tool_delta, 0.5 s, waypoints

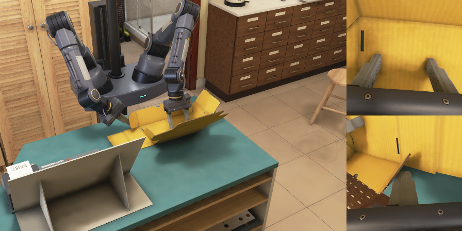R -183 957 1431, 62 71 33, -63 70 -34, 0. L 43 987 1456, 13 96 -24, -88 0 -47, 69. Base. Camera 1884, 1 54 84, 100 -2 0

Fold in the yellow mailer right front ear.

R526440540500500500500 L498500509500499500501 B500500500
